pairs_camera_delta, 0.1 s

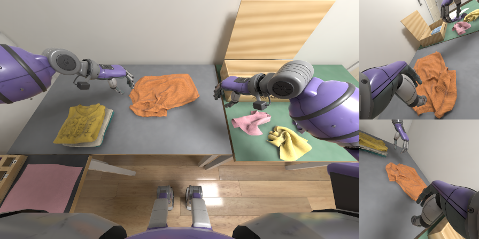R 174 -77 489, -5 42 90, -65 -70 29, 35, tips 16 21 124, 21 71 125, 4 71 125, -13 72 121. L -238 -138 538, 5 42 91, -75 62 -25, 32, tips 15 -23 124, 21 -70 125, 4 -71 125, -12 -70 122. Base. Head 0 62. Camera 571, 0 -47 -88

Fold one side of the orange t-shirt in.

R: position x=-21 y=-13 z=+24 rotation rx=-0.3 ry=+1.3 rz=+2.0 grip=-4 thumb thumb_x=+0 thumb_y=+4 thumb_z=-1 index index_x=+0 index_y=-2 index_z=-1 middle middle_x=+0 middle_y=-2 middle_z=+0 ring ring_x=+0 ring_y=-1 ring_z=+0 | L: position x=+26 y=+9 z=+8 rotation rx=-0.1 ry=-2.1 rz=-2.9 grip=-6 thumb thumb_x=+0 thumb_y=-4 thumb_z=-1 index index_x=+0 index_y=+3 index_z=-1 middle middle_x=+0 middle_y=+2 middle_z=+0 ring ring_x=+0 ring_y=+1 ring_z=+0 | base forward=+0 left=+0 turn_left=+0.0
